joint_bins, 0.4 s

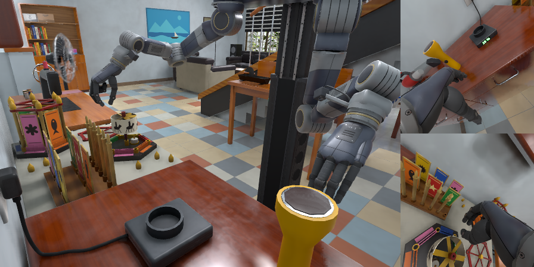R joints 68 63 -81 94 44 -67 30, 547 -347 957, 2 -3 -100, 99 -12 2, 15, tips 15 33 124, 23 63 125, 7 63 125, -10 40 65, -21 39 58. L joints 28 2 22 117 27 -93 -43, 351 379 894, 0 0 -100, -100 0 0, 96, tips 15 12 123, 21 -106 124, 4 -106 125, -13 -107 122, -28 -104 102. Torso joints 620. Base. Camera 829 547 1181, -59 -72 -37, -78 63 1

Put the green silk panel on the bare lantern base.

76 142 142 58 147 158 103 48 128 124 129 128 130 129 128 129 129 128 128 130 128 128 129 128 128 128 128 128 128 128 255 128 128 128 128 128 128 128 128 128 128 128 128 128 128 128 128 128 128 128
